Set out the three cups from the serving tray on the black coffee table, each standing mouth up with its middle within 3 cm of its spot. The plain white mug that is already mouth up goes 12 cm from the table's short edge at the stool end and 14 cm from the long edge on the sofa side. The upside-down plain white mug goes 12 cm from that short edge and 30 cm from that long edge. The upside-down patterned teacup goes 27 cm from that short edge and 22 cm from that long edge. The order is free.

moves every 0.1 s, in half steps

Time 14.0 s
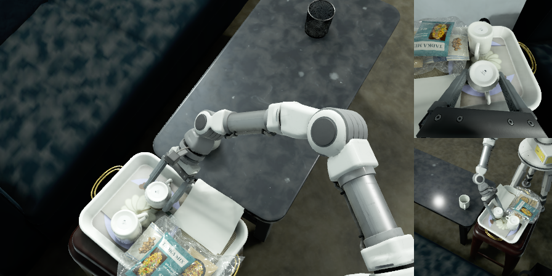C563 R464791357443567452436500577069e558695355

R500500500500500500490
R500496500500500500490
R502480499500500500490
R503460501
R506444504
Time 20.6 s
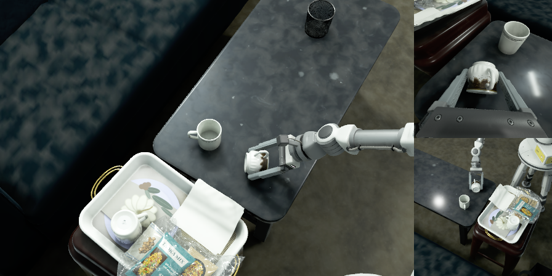C563 R527805387425567504505500600069e625704348

R501490502504498494490
R503468505509492487490
R503456516517484476500
R509462531523476464500
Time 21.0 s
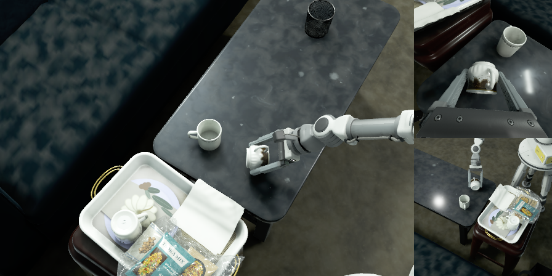C563 R528799390434575505497491600069e620693350

R507470537523476464500
R505478533516484474500
R504488522511492486500
R503496510
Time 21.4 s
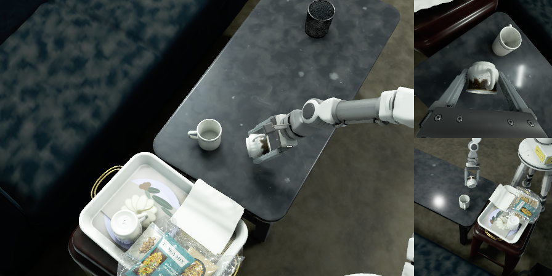C563 R529795396447584507484482597069e605678352

R501500502502498499500
R500500500
hold
R501498502
R503496514504498494500
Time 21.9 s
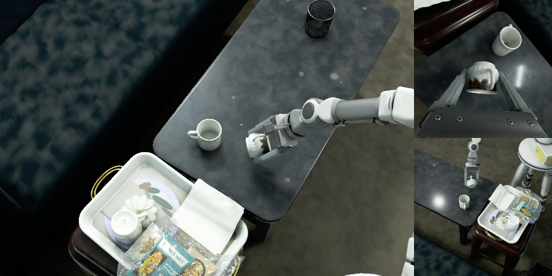C563 R529795396447584507483482597069e605678352

R502494528507492488500
R505494538516484474500
R511498546526476463500
R510498553534470455500
